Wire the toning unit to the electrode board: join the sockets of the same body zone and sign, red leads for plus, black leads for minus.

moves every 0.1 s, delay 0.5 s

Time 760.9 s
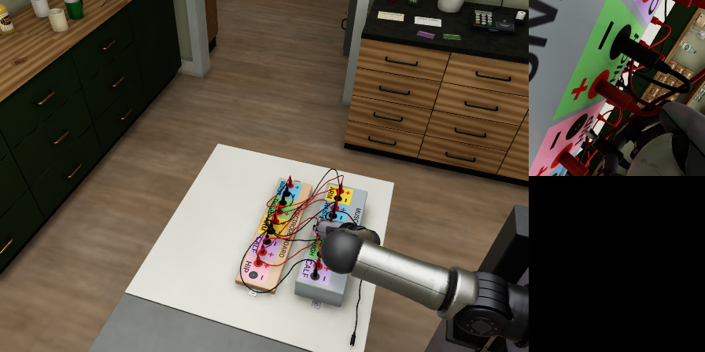C544 R546767478506544590401512501000t515530590i515547592m505538553r492536547e539691394

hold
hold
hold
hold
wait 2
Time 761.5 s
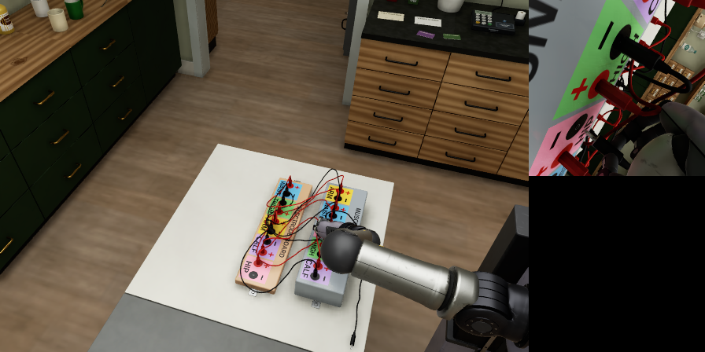C544 R546767478506544590401512501000t515530590i515547592m505538553r492536547e539691394

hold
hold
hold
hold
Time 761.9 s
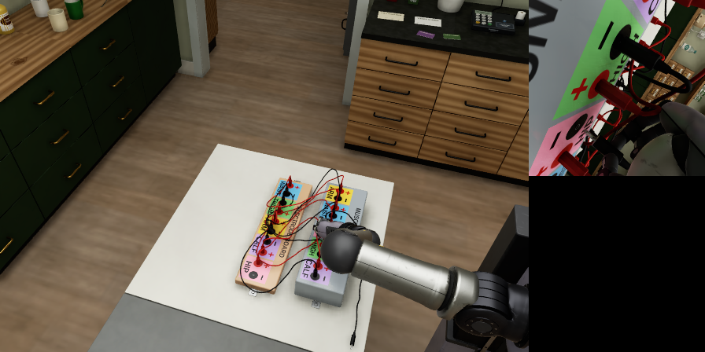C544 R546767478506544590401512501000t515530590i515547592m505538553r492536547e539691394

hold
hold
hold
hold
